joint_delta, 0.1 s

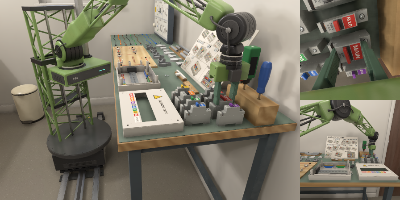R joints 3 55 60 0 66 37, 1087 -54 53, 0 0 -100, 65 76 0, 44. Torso joints 558. Base. Camera 1290 -700 377, -57 69 -45, 78 63 0

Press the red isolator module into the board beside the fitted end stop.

R500497497500505500492 B500500500
